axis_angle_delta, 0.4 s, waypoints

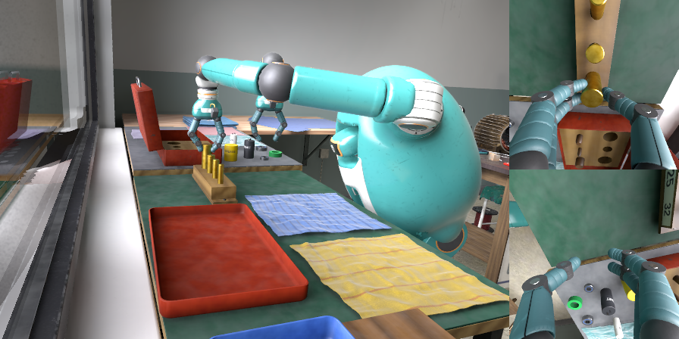R 350 -180 136, 0 0 -100, 100 0 0, 40, tips 0 -29 145, 12 28 147, -12 28 147. L 553 -103 111, 0 -4 -100, 98 20 -1, 21, tips 0 18 145, 12 -18 146, -12 -22 147. Base. Camera 598 1072 349, -16 -95 -25, -99 15 6

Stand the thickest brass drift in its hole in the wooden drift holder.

right position: 0.0 0.0 0.1; rotation: -0.19 -0.65 -0.73 0.7; gripper: 4.0; thumb: 0.0 0.0 0.0; index: 0.0 0.0 0.0; middle: 0.0 0.0 0.0
left position: 0.0 0.1 -0.9; gripper: 0.7; thumb: 0.0 -2.0 -0.8; index: 0.0 1.6 -0.6; middle: 0.0 1.8 -0.6
base: 0.1 0.0 0.0
